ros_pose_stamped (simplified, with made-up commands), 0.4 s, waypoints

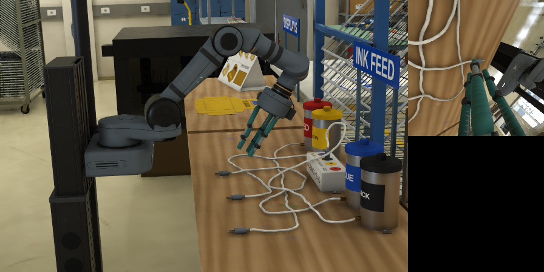R 458 -32 88, -53 -2 -85, -40 -88 27, 33. Base. Camera 250 -1930 636, 4 97 -25, 100 -5 -3
pose: {position: {x: 0.4580, y: -0.0321, z: 0.0880}, orientation: {x: 0.933, y: -0.234, z: -0.262, w: 0.078}}
gripper: {position: 0.0335}
base: {forward: 0.0000, left: 0.0000, turn_left: 0.000}

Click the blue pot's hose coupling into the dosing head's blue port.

pose: {position: {x: 0.4345, y: -0.0260, z: 0.0610}, orientation: {x: 0.900, y: -0.225, z: -0.360, w: 0.103}}
base: {forward: 0.0000, left: -0.0002, turn_left: 0.000}
